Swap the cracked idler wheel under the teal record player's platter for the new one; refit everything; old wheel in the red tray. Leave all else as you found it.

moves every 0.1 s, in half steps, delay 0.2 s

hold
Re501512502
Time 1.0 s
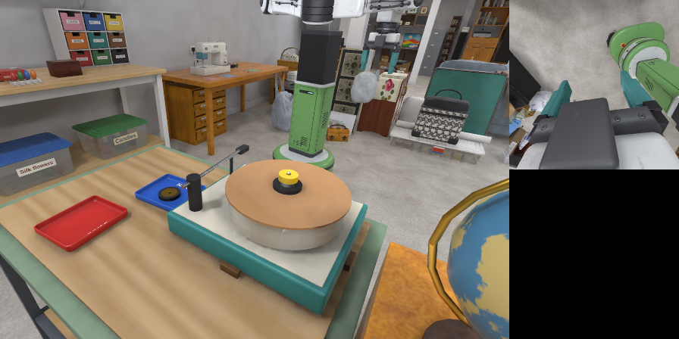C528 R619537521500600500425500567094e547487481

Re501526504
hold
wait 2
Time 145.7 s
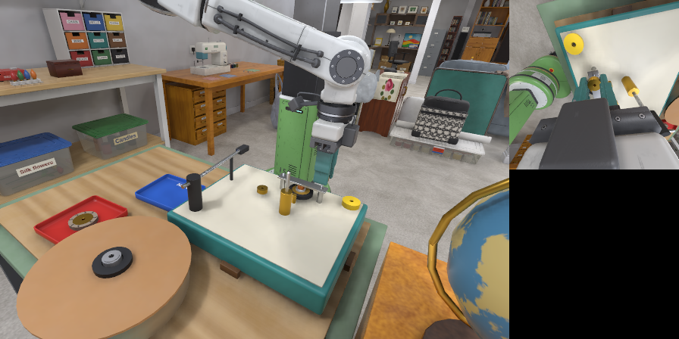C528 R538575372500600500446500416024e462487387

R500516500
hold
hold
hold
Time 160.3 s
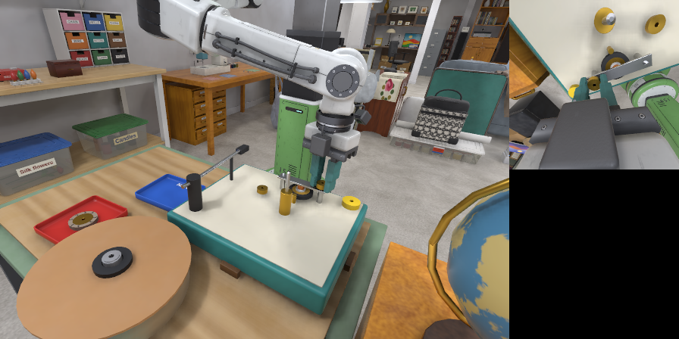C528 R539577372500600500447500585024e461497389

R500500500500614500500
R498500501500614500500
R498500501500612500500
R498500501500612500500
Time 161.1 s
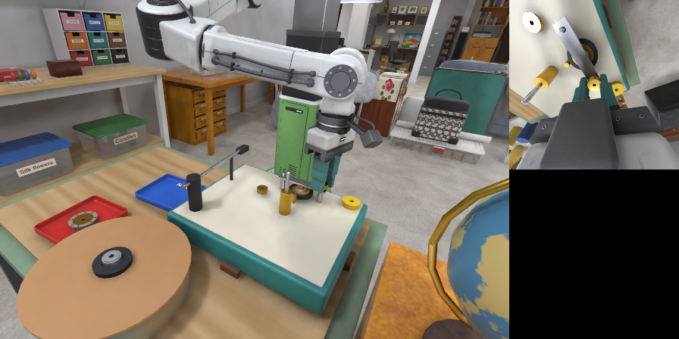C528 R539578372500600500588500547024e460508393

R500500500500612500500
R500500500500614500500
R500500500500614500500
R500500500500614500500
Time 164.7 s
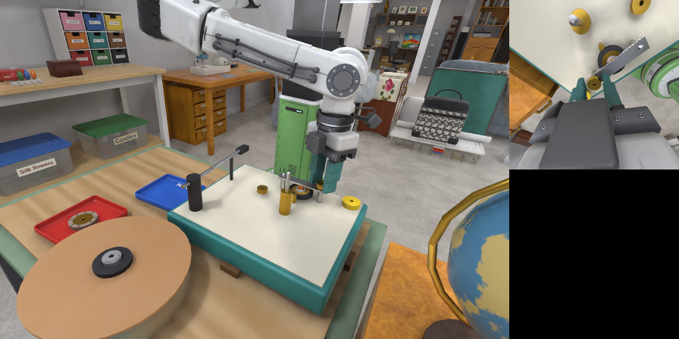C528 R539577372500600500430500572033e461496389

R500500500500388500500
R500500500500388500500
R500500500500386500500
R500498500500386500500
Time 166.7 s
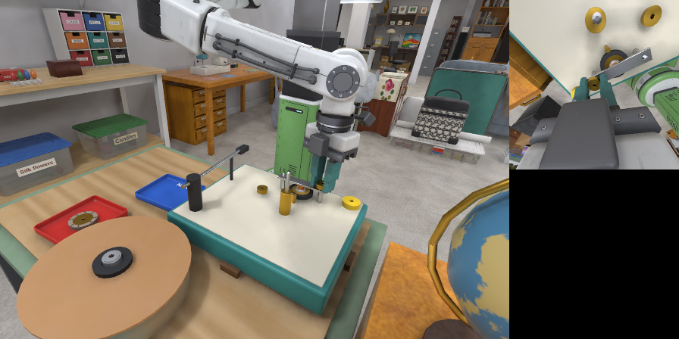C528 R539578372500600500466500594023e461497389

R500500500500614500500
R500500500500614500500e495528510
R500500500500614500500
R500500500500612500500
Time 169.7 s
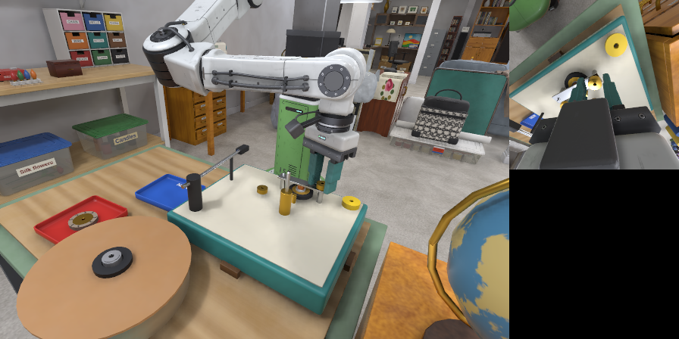C528 R538577372500600500581500441033e460515396

R500498500500388500500
R501500502500386500500
R500500500500386500500
R501500502500388500500
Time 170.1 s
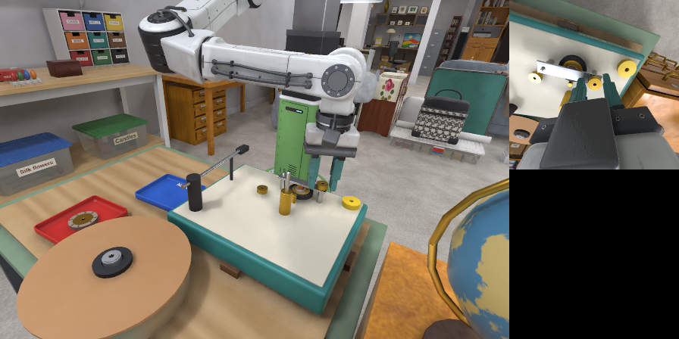C528 R538577372500600500600500508033e459509393

R500500500500388500500
R500498500500386500500
R500498500500386500500e502480493
R500498500502386499500
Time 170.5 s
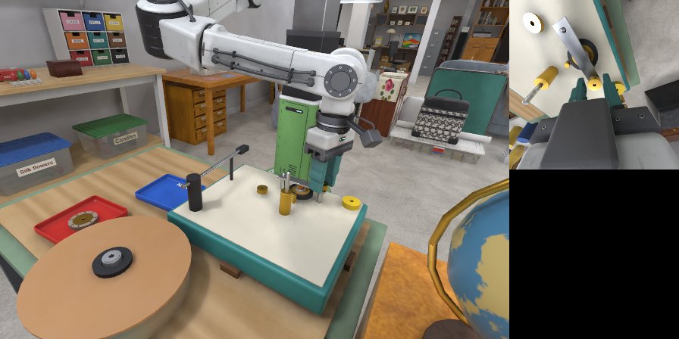C528 R538578372500600500562500579033e460502391

R500500500502388499500
R500500500500388500500
R501500502500386500500
R500498500500386500500
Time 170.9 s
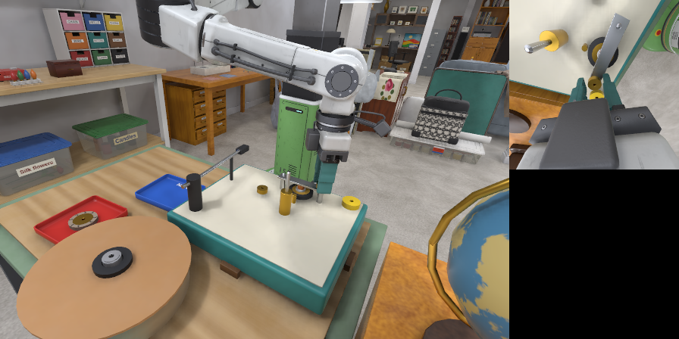C528 R538578372500600500475500597033e461498389

R500500500500386500500
R500498500500388500500e501490497
R501500502500388500500
R500500500502386499500
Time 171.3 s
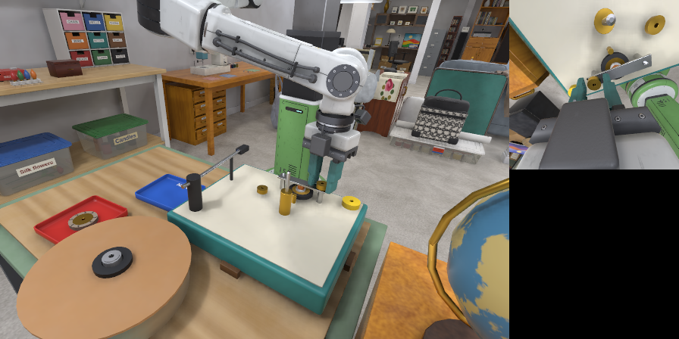C528 R538577372500600500417500556033e462494388

R500498500500386500500
R500498500500386500500
R501500502500386500500
R500500500500394500467
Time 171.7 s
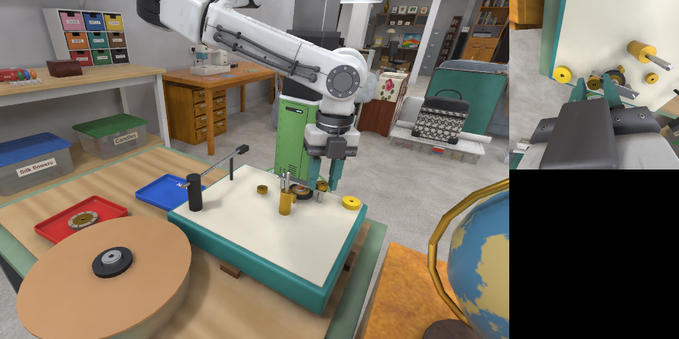C528 R539577372500600500403500478033e462491387

R500500500500434500500
R500502500500482500500
R500502500500540500500
R500500500500586500500
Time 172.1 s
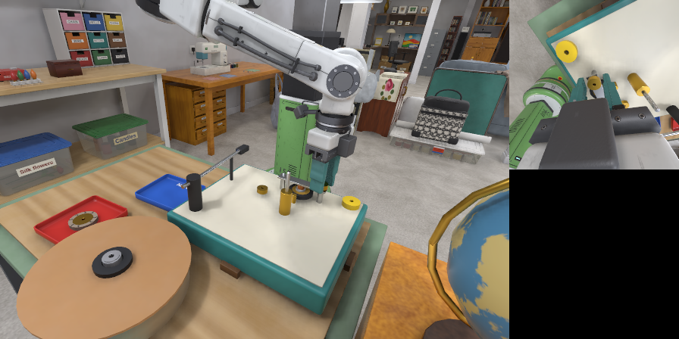C528 R539578372500600500432500427033e463489387

R500500500500610500500e493516504
R500500500500614500500
R500500500500614500500
R500498500500614500500
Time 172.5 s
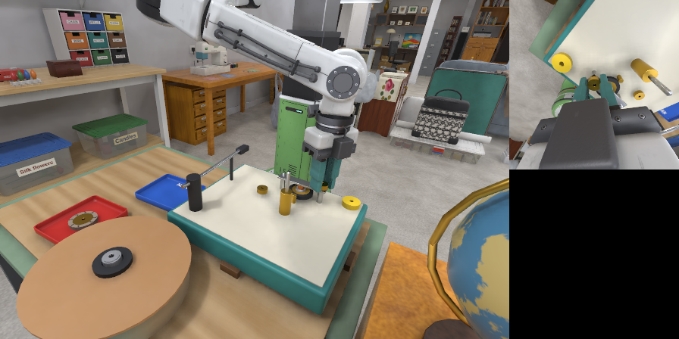C528 R539578372500600500402500479024e462492388

R500498500500612500500
R500498500500612500500e494522506
R500498500500614500500
R500498500500614500500
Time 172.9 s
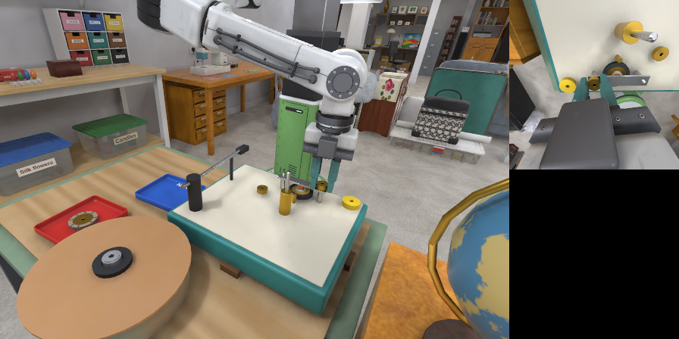C528 R539578372500600500424500565024e461495388

R500498500500614500500
R500498500500614500500
R498498501500614500500
R498498501500612500500e495526510
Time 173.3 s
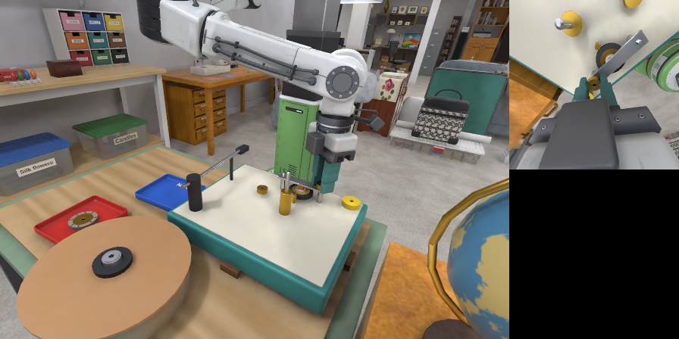C528 R539578372500600500486500599024e461499390

R498498501500612500500
R498498501500614500500
R498498501500614500500
R500498500500614500500
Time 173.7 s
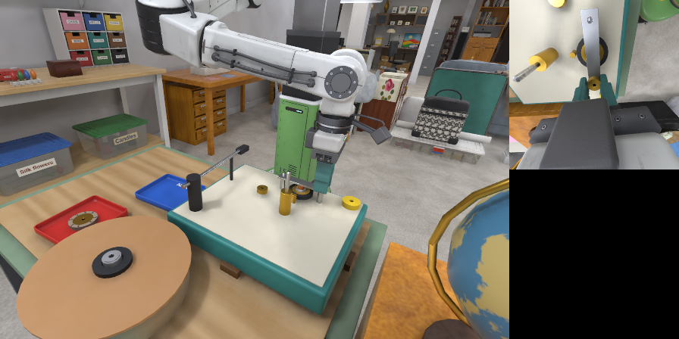C528 R539578372500600500570500572024e460505392

R500500500500614500500
R500500500500616500500e498534513
R500500500500616500500
R500500500500616500500
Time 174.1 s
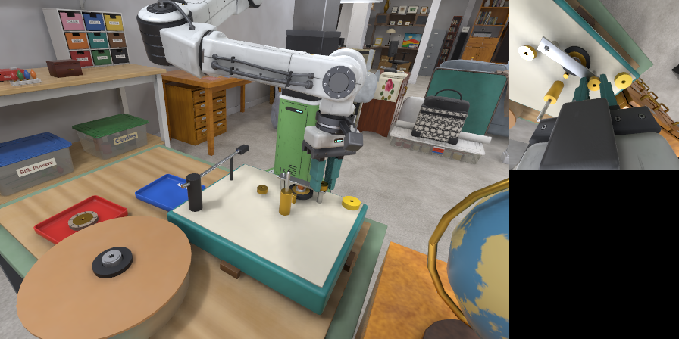C528 R539578372500600500600500509024e459510394

R500500500500614500500
R500500500500616500500
R501500502500616500500e504540520
R501500502500616500500
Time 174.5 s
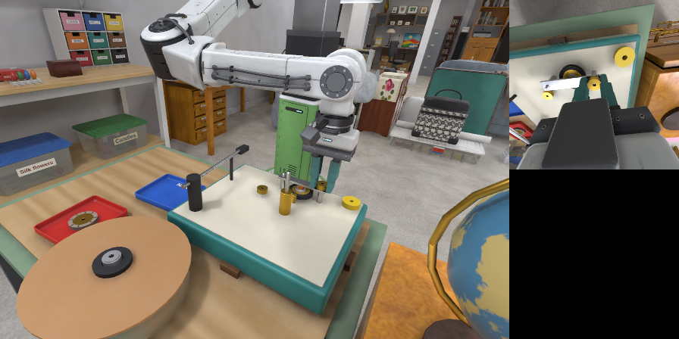C528 R539578372500600500574500433024e460517397

R500500500500616500500
R500500500500608500500
R500500500500570500500
R500500500501528502500
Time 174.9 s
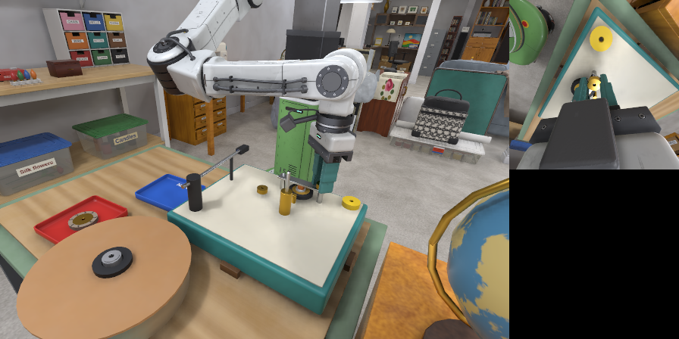C528 R539578372500600500493500400024e461525401

hold
hold
R500498500499500498510
R500498500499492498500
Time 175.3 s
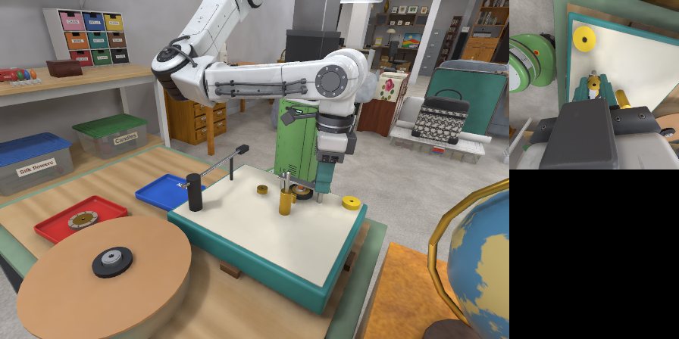C528 R538578372500600500481500402023e462526401

R500498500500454500500
R500498500500412500500
R500498500500390500500
R500498500500386500500
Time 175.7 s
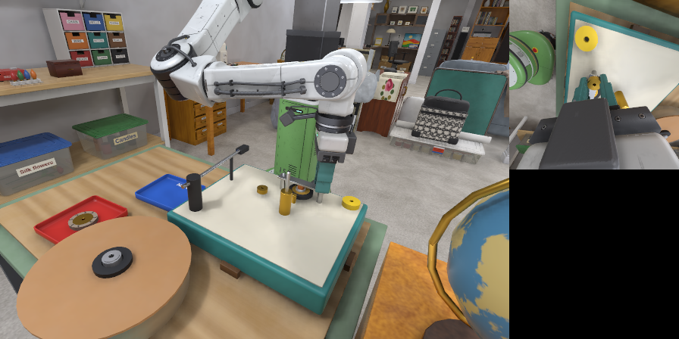C528 R539578372500600500502500400032e461523400

R501498502500386500500
R501498502500386500500
R500500500500386500500e498472488
R500500500500386500500
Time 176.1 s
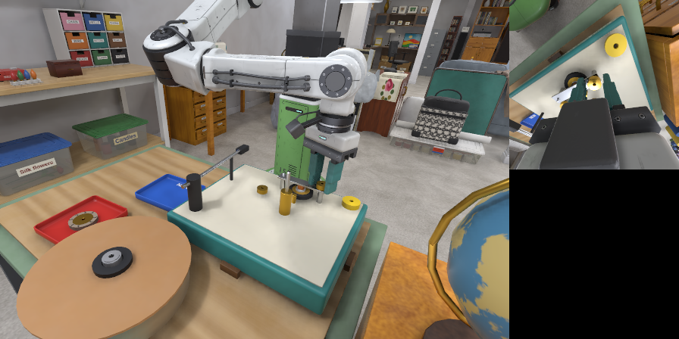C528 R539577372500600500581500441033e460514396

R500500500500388500500
R500498500500396500467
R500500500500432500500
R501502502500480500500
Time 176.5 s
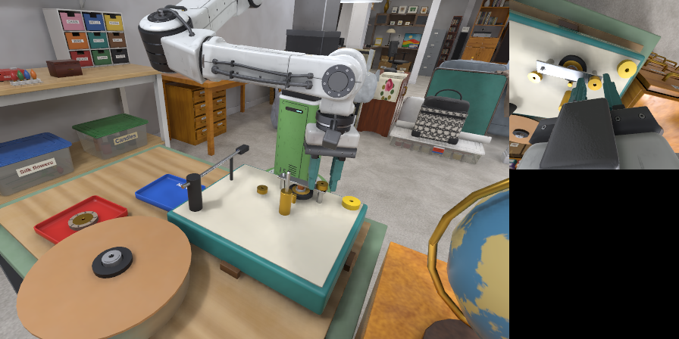C528 R538578372500600500599501517033e460508393

R501502502500540500500
R500500500500588500500
R500500500499610498500
R500500500500614500500e499540517
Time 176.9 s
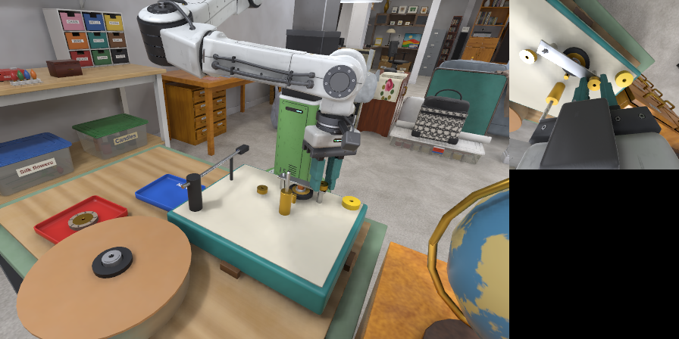C528 R539578372500600500600500508024e460510394

R500500500500614500500
R500500500500618500500
R500500500500616500500
R500500500500616500500
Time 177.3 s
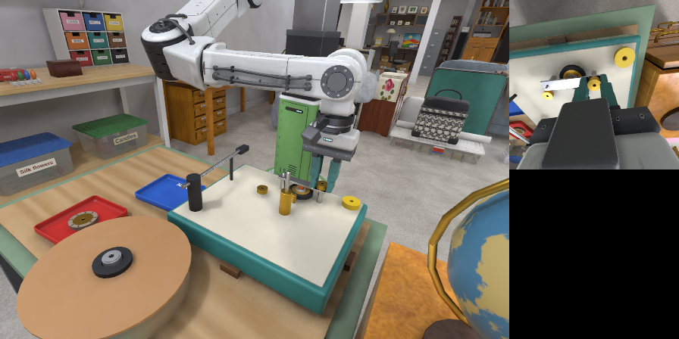C528 R539578372500600500574500433024e460517397

R498500501500616500500
R500500500500608500500
R500500500500570500500
R500500500500528500500
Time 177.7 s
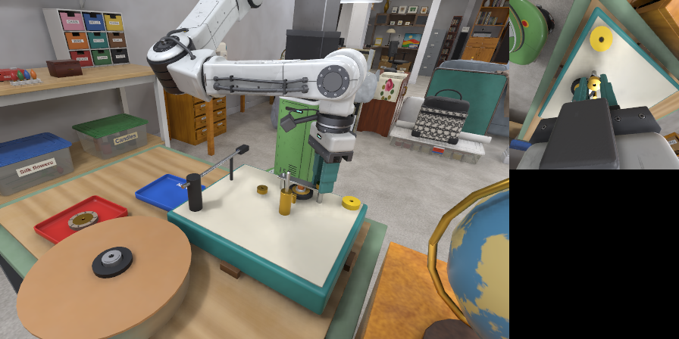C528 R538578372500600500493500400024e461524401

hold
hold
R500500500500500500517
hold
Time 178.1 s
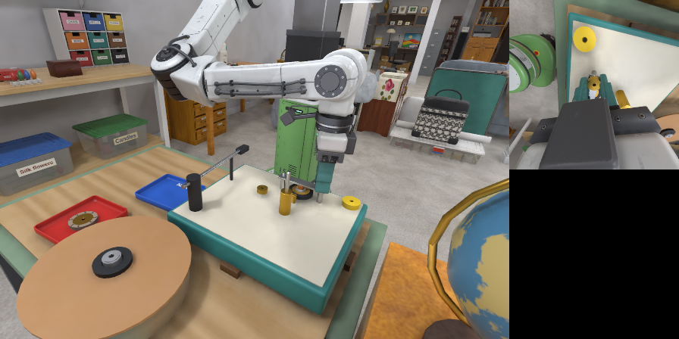C528 R539578372500600500481500402023e461526401

hold
hold
hold
hold
R500498500
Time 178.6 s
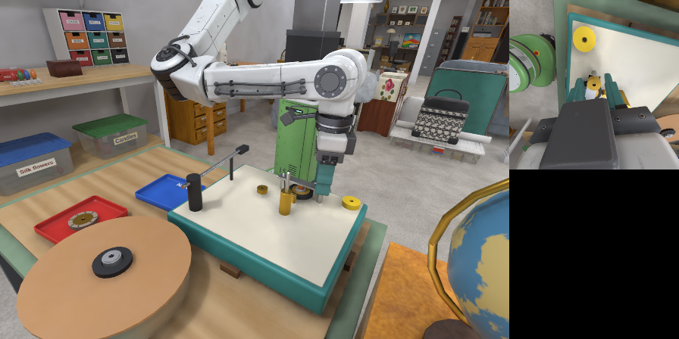C528 R538578372500600500481500402040e461526401

R500486500
R500474500500498500500
R496470501500484500500
R490472503500464500500
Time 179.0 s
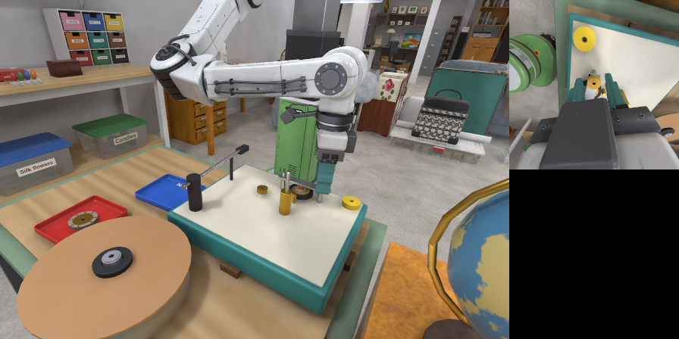C528 R538575372500600500481500402040e461525401

R483478506500436500500
R479484507500414500500
R475490506500402500500
R475494506500396500500
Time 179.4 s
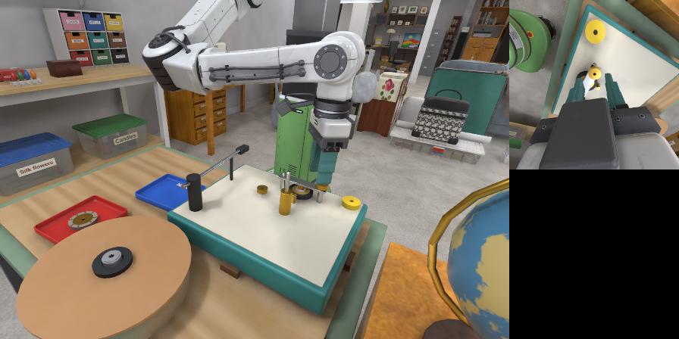C528 R535571373500600500523500403040e457519399

R473498507500392500500e472470498
R473498507500392500500e471472501
R473500507500394500500e473474502
R473500507500394500500
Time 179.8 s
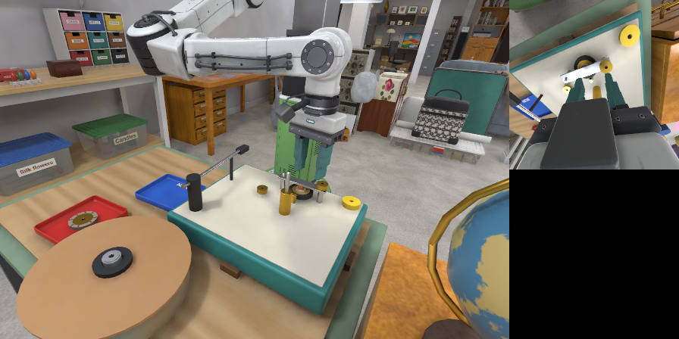C528 R530570374500600500584500446040e451512398

R473502507500392500500
R473502507500392500500
R475502506500394500500
R475502506500394500500
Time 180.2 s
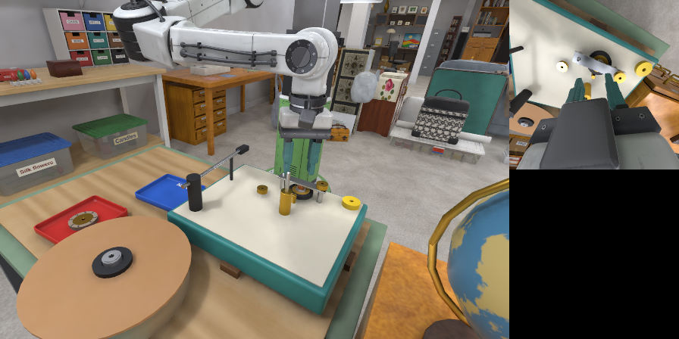C528 R524570376500600500598500521040e445505399

R473502509500392500500
R473502507500392500500
R473502507500394500500e479474507
R475502506500394500500e480480509
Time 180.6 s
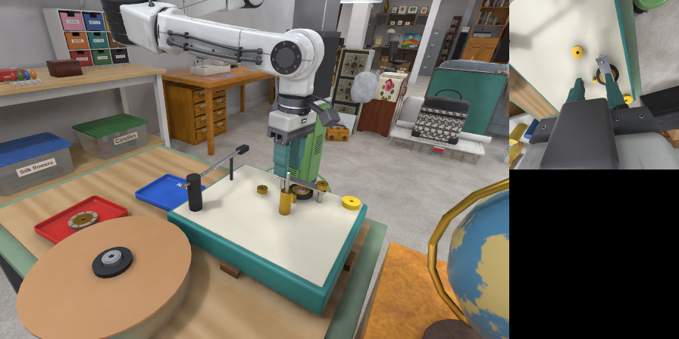C528 R519571377500600500555500583040e440498400

R473504507500392500500
R473506507500392500500
R473508507500394500500
R475510506500396500500
